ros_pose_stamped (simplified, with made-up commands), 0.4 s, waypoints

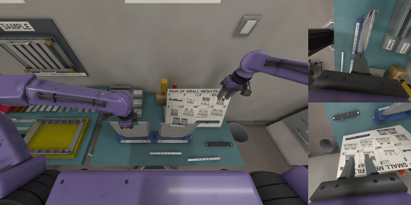R 471 -375 1012, 0 0 -100, 0 100 0, 31. L 334 123 937, 0 1 -100, 100 0 0, 0. Base. Head 0 55. Camera 123 0 1450, 57 0 -82, 0 -100 0
right_pose: {position: {x: 0.4707, y: -0.3753, z: 1.0116}, orientation: {x: -0.001, y: 1.000, z: -0.002, w: 0.001}}
right_gripper: {position: 0.0314}
left_pose: {position: {x: 0.3339, y: 0.1227, z: 0.9373}, orientation: {x: -0.708, y: -0.707, z: -0.001, w: 0.004}}
left_gripper: {position: 0.0000}
base: {forward: 0.0000, left: 0.0000, turn_left: 0.000}
head: {pan: 0.001, tilt: 0.959}

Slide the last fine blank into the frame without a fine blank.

right_pose: {position: {x: 0.4704, y: -0.3756, z: 1.0114}, orientation: {x: -0.001, y: 1.000, z: -0.002, w: 0.001}}
left_pose: {position: {x: 0.3338, y: 0.1226, z: 0.9330}, orientation: {x: -0.708, y: -0.707, z: -0.001, w: 0.002}}
head: {pan: 0.000, tilt: 0.959}
